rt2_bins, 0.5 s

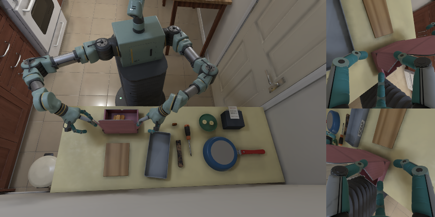R 433 -400 175, 35 49 -80, -43 -67 -60, 68, tips 0 -42 147, 36 21 147, -37 19 147. L 522 -120 175, 0 -60 -80, -4 -80 60, 68, tips 0 42 146, 36 -21 146, -37 -19 146. Base. Camera 805 -213 1079, -35 22 -91, 34 94 10

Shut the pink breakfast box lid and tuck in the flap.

0 127 125 129 131 130 125 133 128 128 128 128 128 128 128 128 128 129 130 128 127 129 132 132 128 128 128 128 128 128 128 128 128 128 128 128
